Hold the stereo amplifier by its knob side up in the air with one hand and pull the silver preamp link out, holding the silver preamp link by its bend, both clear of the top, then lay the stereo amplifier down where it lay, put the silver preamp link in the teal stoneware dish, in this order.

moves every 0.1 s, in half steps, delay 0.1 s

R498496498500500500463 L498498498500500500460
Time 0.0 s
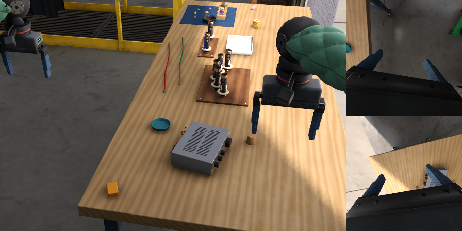C535 R559631416500600500402500519110e589567292 L391644506500600500402500519110e291605429

R498500508504502500500 L506500498500498500460
R501504524510504501500 L520504497500492500460
R505514548520508503500 L546510497500484500460
R508522575528512506500 L574518494500476498460
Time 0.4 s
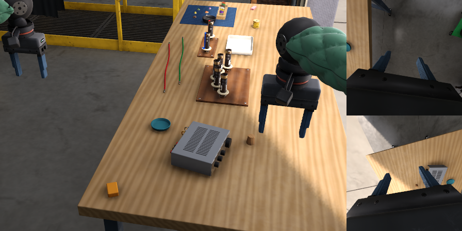C535 R559633421499600507402498521073e589568294 L395645506500600500401500513066e295606431

R511526591536514508500 L597526494498470498460e580504537
R511524595538514508500 L603528494498468500473e586502535
R511516595539514510500 L605526494500466500500e592504535
R511510595539514510500 L605526492500466498500e594508533
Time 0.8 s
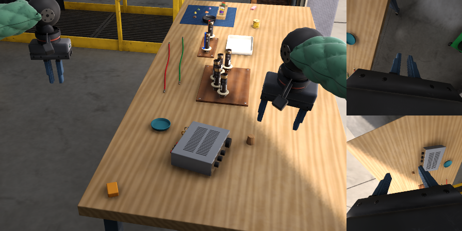C535 R562638438495596528405487528073e591571298 L414650506500600499400500494017e306605436

R509508591539514512500 L601526494500466498500
R509504591539514512500 L603526494500466498500
R511500587539514512500 L605526494500466498500
R511498585539514514500 L607528492498466498500e605516522
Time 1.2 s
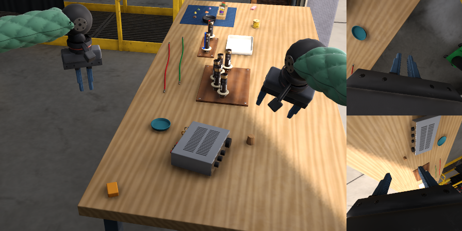C535 R564641460491583555410470532073e593577305 L438657505501600498406500467017e327607442

R513494583539512516500 L607528492498466498500e609514518
R513490581539510516500 L607524494500466498500e609514514
R514486575539510516500 L605526494500466498500e611522512
R514484573539510516500 L605526494500466498500e616524509
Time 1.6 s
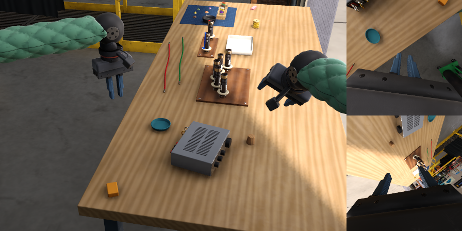C535 R568640477488565575417452529073e594581311 L460663504502600498416500445017e347608445

R514484569539510518500 L605528492500466498500e618528505
R514482567537508518500 L605526494500466498500e624526501
R513478559537508520500 L603528494500466498500e620528495
R511476551537506520500 L599524494500466498500e621530491
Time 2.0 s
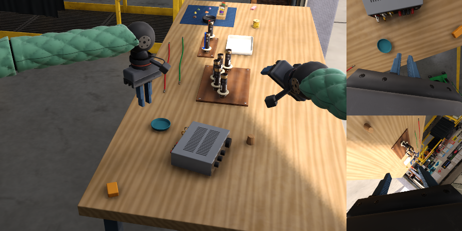C535 R572637491485543589427435519073e593582318 L482669504503600497432500426017e367611445

R509470545539506520500 L597526492500466498500e625534487
R510466541539506518500 L595528493500466498500e625538481
R506468536535504518500 L584538495500470498500e619546479
R508480529531500520500 L576546496500476500500e612548472
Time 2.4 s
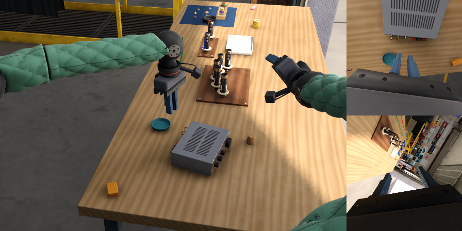C535 R574632500484517597437423503073e587575327 L502676503505600497452500412017e388616442

R497502518519492519500e520564539 L560546493500484500500
R478530507501482516500e497526550 L534532494502490500500
R456550501489472513500e474496565 L510514499502494498500
R444556497485468513500e457478578 L498504498
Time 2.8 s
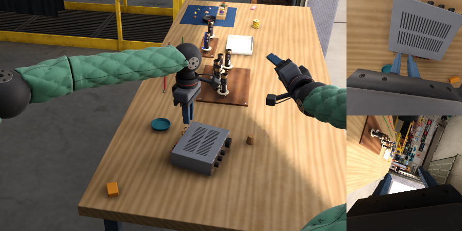C535 R571637503472510595448415493073e588580332 L512684502504600498460500409017e397620440

R448564493481466513500e449474587
R455568487479466513500e449478591
R461572484477466513500e457498588 L500498498
R463572480477468513500e467516580
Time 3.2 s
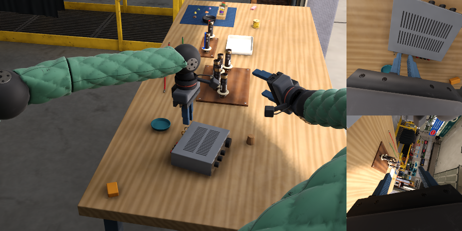C535 R563649501452517586456410493073e582575342 L511684503505600498460500408017e397621440

R465568476477468511500e480534569
R466564472477468511500e486542563
R468564468475468511500e493552558 L496494496
R470562466475470509500e491550560
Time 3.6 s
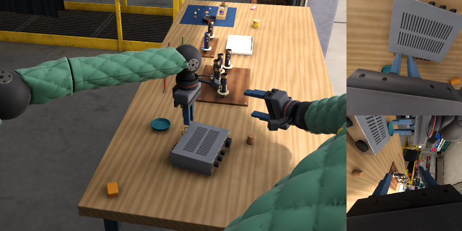C535 R555666496430526566465406501073e578579353 L511684503505600498460500408017e398621440

R476564463475470509500e482548567
R480560461476470507500e476544571
R482556463476472507500e484554561 L496498500
R488538471482478503500e497556544
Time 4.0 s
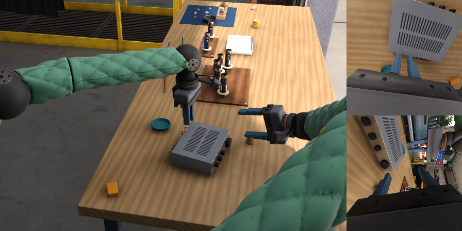C535 R551679489417532545469405511073e576585362 L511684503505600498460500409017e398621440

R495522478490486501500e500546532
R497506488496494502500e497532526
Re495526524 L496496496
hold
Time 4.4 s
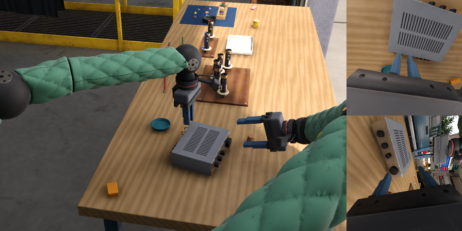C535 R551683486414533538470406513073e576588363 L511684502505600498460500409017e397620440

hold
hold
L498496498
R496494498 L496494496
R496492498
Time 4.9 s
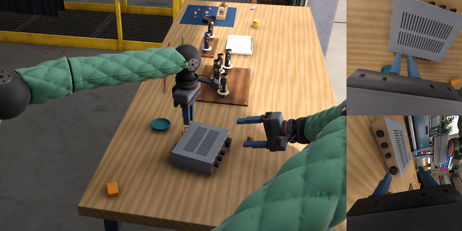C535 R551683486414533538470406513073e576588363 L511684503505600498460500408017e398621440

L496494496
hold
hold
R492498500 L498514500
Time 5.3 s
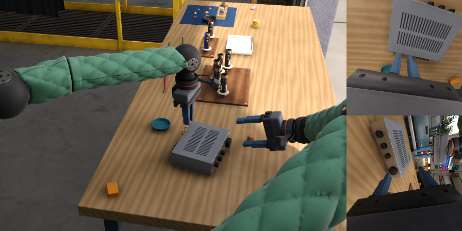C535 R551682486414533538470406513073e576588363 L511684502505600498460500409017e397620440

R484502503 L498530502
R471508510500500498500 L498536502
R465510516 L498528502
R467508514 L496518498
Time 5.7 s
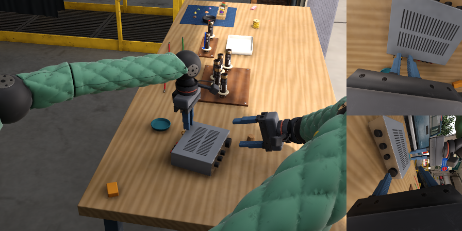C535 R546685488414534538469406513073e575589365 L511691503505600498460500408017e398624440

R478504507 L496512498
R488498501 L496512496
L496518498500500498500
L496522498498500496500
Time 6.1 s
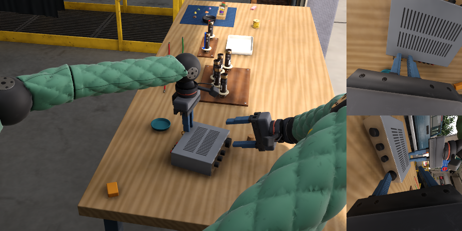C535 R543685489414534538469406513073e574589367 L511691503505600498460501409017e398625440

L492526500494500492500
L488528501491500483500
L484530503489500475500
L480530505488500473500
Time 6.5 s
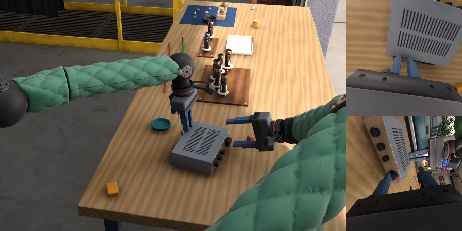C535 R543685489414534538469406513073e574590367 L510691503517598493459500409017e391629443

L478528507488498473500e461554512
L482524505489500477500e471546508
L488520501491500481500
L496516498497500490500
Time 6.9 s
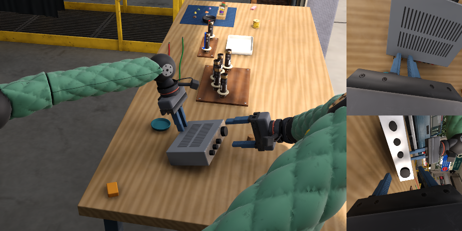C535 R543686490414534538469406513073e574590367 L507693505532594486460500408018e382634445

R500496496 L498514496
L500512496500500500500
hold
L498514496
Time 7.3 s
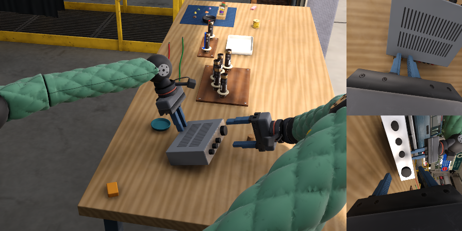C535 R543686489414534538469406513073e574590367 L507693505535592484460500408017e379636446

hold
hold
hold
hold
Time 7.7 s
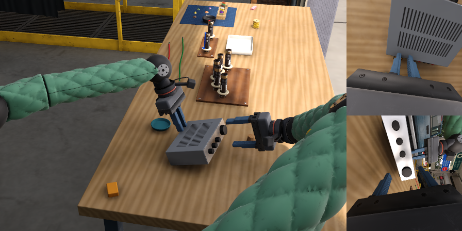C535 R543686489414534538469406513073e574590367 L507693505536592484460500408017e379636446

R492496502498500498500
R484496505498500496500
R471500512498500496500
R463506516498500496500
R457510518e488530531
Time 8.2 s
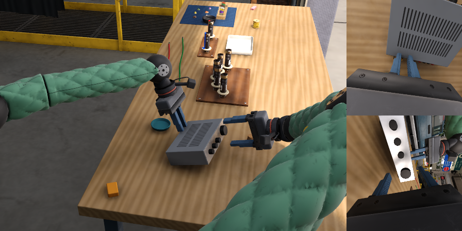C535 R540686491415536538467407515073e571588370 L507693505536592484460500408017e379636446

R457512516e501542524
R463514512e501542524
R465512512
R469508510
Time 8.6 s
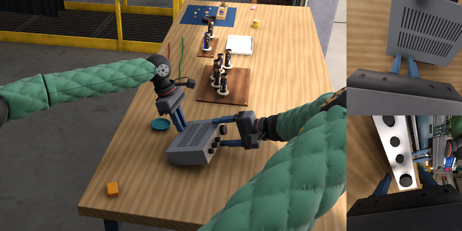C535 R532689495415537537466407515073e571592372 L507693505536592484460500408017e379636446

R478504507
hold
L500514496
R500496498500500500460
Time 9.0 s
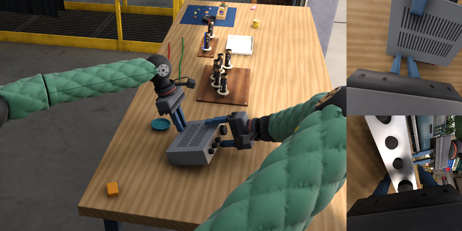C535 R528691496415537537466407515073e570593373 L507693505536592484460500408017e379636446

R498496500500500500460
R498498500500500500460
R498498498500500500460
R498496498500500500460
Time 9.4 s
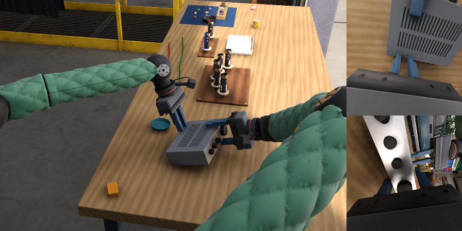C535 R528691496415537537467407515051e570593373 L507693505536592484460500408017e379636446

R498496498500500500490
R498496498500500500490 L498510496
R498496498500500500490 L496498498500500496500
L492484500498500494500
R498488498 L486468505
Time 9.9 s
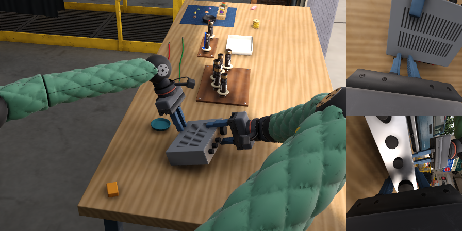C535 R528691496414536537467407515051e571593373 L507693505537592484460500408017e379636446

R496478498 L483454513500500500500
R498460498 L481450523502500502500
R498440498 L482448529504500504500
R496424498 L484446529504500504500
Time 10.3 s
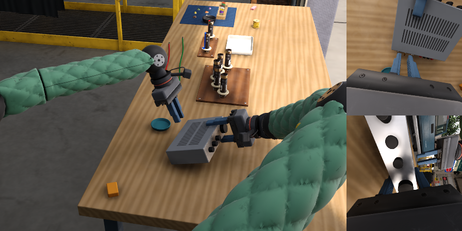C535 R528687496416539537464408515051e570590372 L504685509537592484460500408017e377634446

R498418498 L489448525502500504500e557480487
R498420498 L493456520502500504500
R498432498 L499462510
R496452498 L502474500
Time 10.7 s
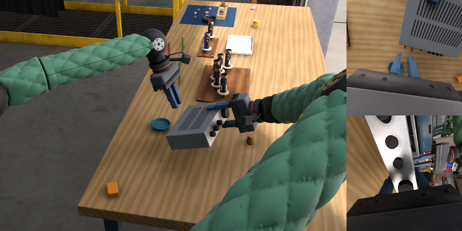C535 R528672496415538537465408515051e569580367 L503675514534593485460500408017e382626445

R498464500 L500484500
R498478498 L500492498
hold
R496490496500500506500
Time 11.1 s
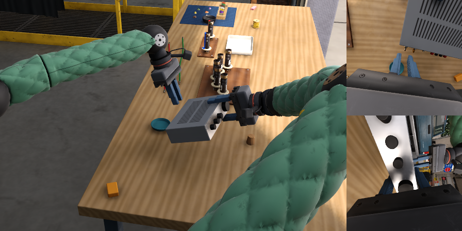C535 R528668496415538537465408515051e568578366 L503673515534593485460500408017e383626445

R496490498500500508500
L496496496
R498490498498500506500
hold
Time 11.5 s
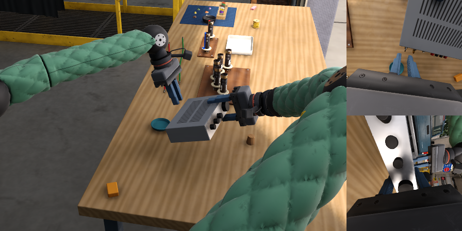C535 R528668496415537537466407514051e569579366 L503673515534593485460500408017e382625445

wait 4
R496490496
hold
hold
hold
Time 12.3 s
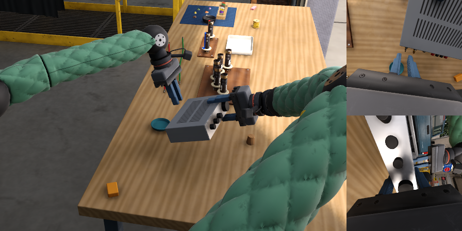C535 R528668496415537537466407515051e569579366 L503673515534593485460500408017e382625445

L500500494
L506506492
L511516491
L513522491
L513526491
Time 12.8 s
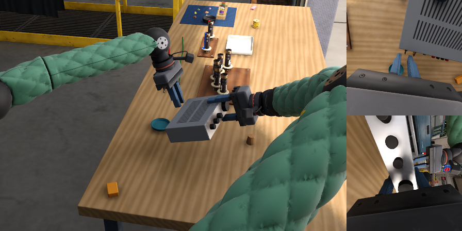C535 R528668496415537537466407515051e569579366 L505677514534593485460500408017e384627444

L508524492
L504518494
L500508496
L498502496
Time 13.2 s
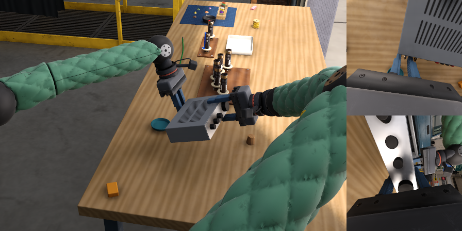C535 R528668496415537537466407515051e569579366 L507681513534593485460500408017e385630444

hold
L496496498500500500483
hold
L498496496
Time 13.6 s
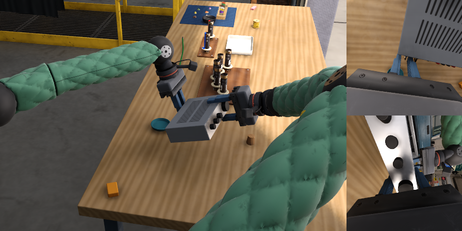C535 R528668496415537537466407515051e569579366 L507682513534593485460500408003e386630444

hold
L496496498
L492498500
L488498501502498500500
L486500503
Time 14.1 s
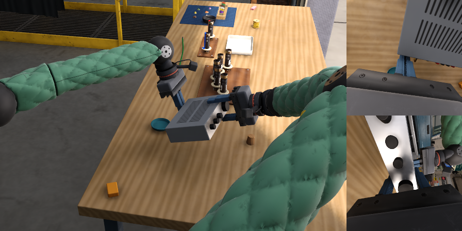C535 R528668496415537537466407515051e568579366 L507682513534593485460500408003e385630444

L486502503500498502500
L484502505
L482504507
L480504507502498502500
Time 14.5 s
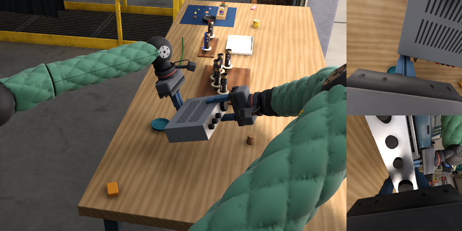C535 R527668497415537537466407515051e568579367 L506682513534593485460500408003e384631445

L482504505e528508496
hold
hold
hold
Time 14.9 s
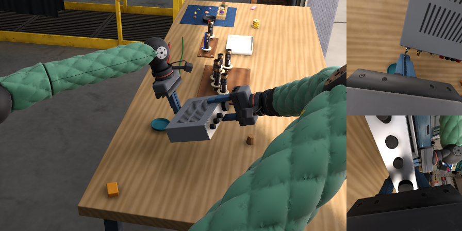C535 R528668496415537537466407515051e569578366 L503683514533593486461500408003e383630445

R498500498 L490498501
R498510498500500506500 L482500505
R498528496 L469502510502500504500
R498544496500500508500 L463504514505500512500
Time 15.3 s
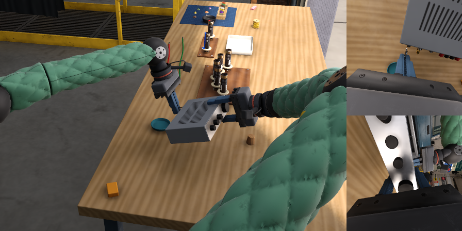C535 R528671496415536537466407514051e569581367 L501684515533594486461500408003e381630445

R500554496 L463506518511500523500
R500556496 L465506518514500531500
R498548496500500506500 L467508516516500537500
R496538496 L465508516516502537500
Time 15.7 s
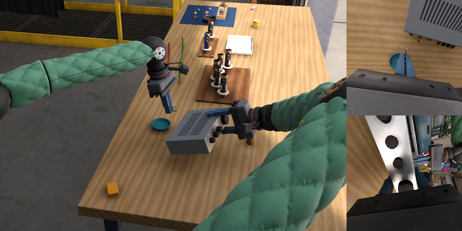C535 R529682496414535537468406514051e571587370 L495686519520598492461500408003e383627445

R498524496 L465510518516502535500e577498476
R498514496 L463512518516500533500
R496506496 L471510512512500527500
R496504498500500500513 L479504509507500518500
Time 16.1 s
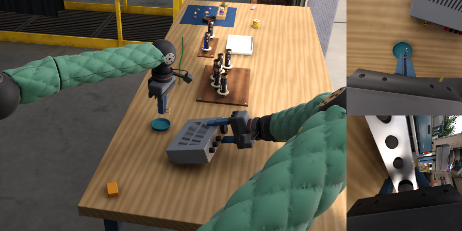C535 R528690496414535537468406514051e571593372 L488689524492600504461500408003e392622442

L488502501
L492500500502500502500
L496498498502500500500
R498496498498500500506
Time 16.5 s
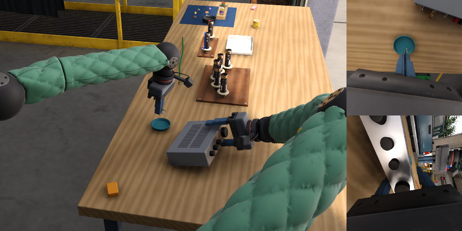C535 R528691496414535537468406514065e571593372 L486690525487599506460500408003e393622441

R496496498496500494500
R492494500495500488507
R492496500495500486500
R494498500495500486514
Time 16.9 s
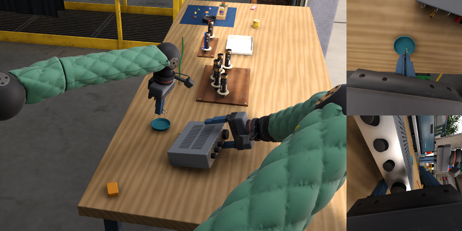C535 R528691496416540536463408516079e568589374 L486690525486599506460500408003e394622441

R498498498491500481500e479498525
R502496496489500477507e479492519
R510498493490500473500e473486522
R515502491488500471500e473490522
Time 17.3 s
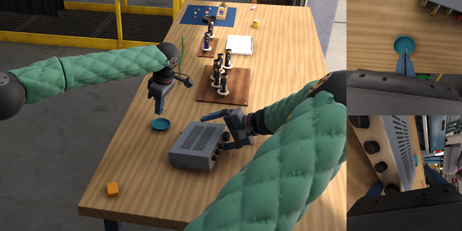C535 R528692496422553534452415522101e565584374 L486690525486599506461500408003e394622441

R517502491488500473500e481498519
R517504491489500475500e487506517
R517502491493500480500e491510516
R515500491495500486500e493514516
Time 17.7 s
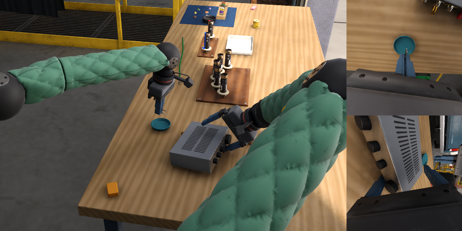C535 R532694495432568529438427528101e563580374 L486690525486599506461500408003e394622441

R519498489
R521494487498500496500
R515494491
R504496494500500498500
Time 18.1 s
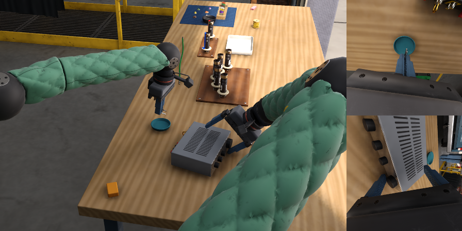C535 R535694493436571528435430529100e564580372 L486690525486599506460500408003e394622441

R498498498
hold
hold
hold
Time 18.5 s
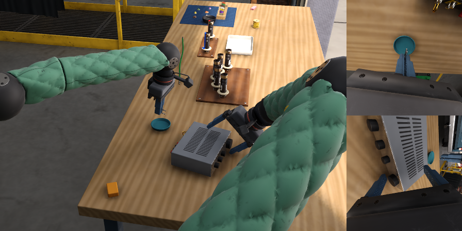C535 R536694493436572528434430529100e564579372 L486690525486599506461500408003e394623441

hold
R500496498
hold
hold
hold
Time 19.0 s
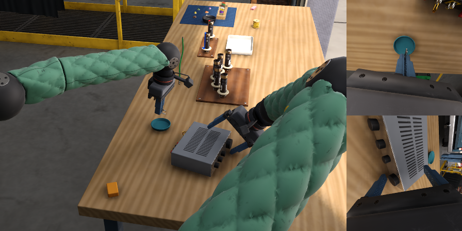C535 R536694493436572528434430529100e564580372 L486690525486599506460500408003e394623441

R504488494 L498504498
R517478489500500500510 L496512498
R535456482 L496526498
R550436475 L496534500
R558422471 L496538498
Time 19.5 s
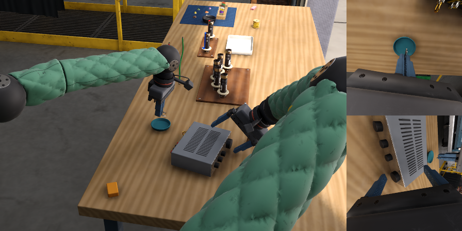C535 R540691491436572528434430529109e565578369 L486693525486599506460500408003e394624441

R558420471 L496536498
R545438477 L496530498
R527460486 L496524498e539530488
R510480493 L496516498e541528490
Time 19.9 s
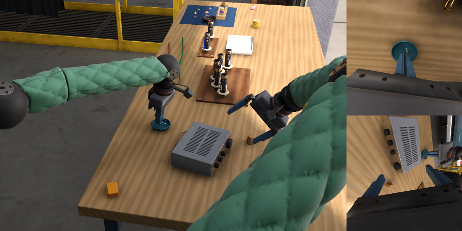C535 R552675485436572528434430529110e568570360 L486702525486599506461500408003e395630442

L498508498e537526488
hold
hold
R498496498
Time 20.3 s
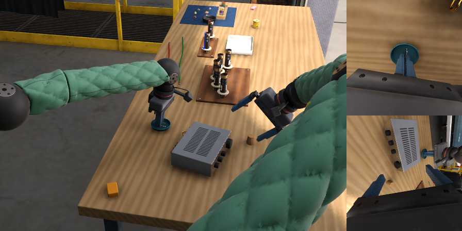C535 R553674485436572528434430529110e568570360 L486704525486599506460500408003e395630442

hold
L496498498
hold
hold
R496496500
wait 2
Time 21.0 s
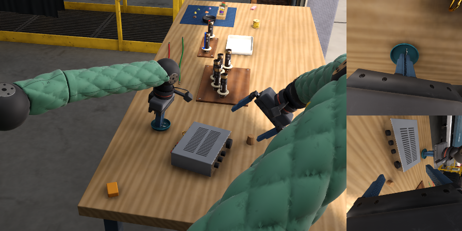C535 R553674485436572527434430529110e568570360 L486704525487599506460500408003e395630442

hold
L496498498500500500510
hold
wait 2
L496496498
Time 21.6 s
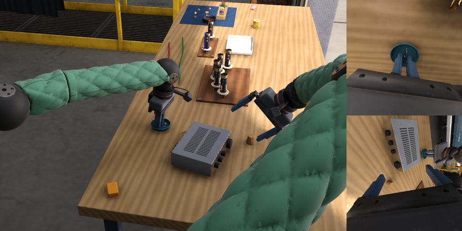C535 R553674485436572527434430529110e568570360 L486704525487599506460500408012e395630442

L496492498
L496482498
R496494498 L496468496
L498456496
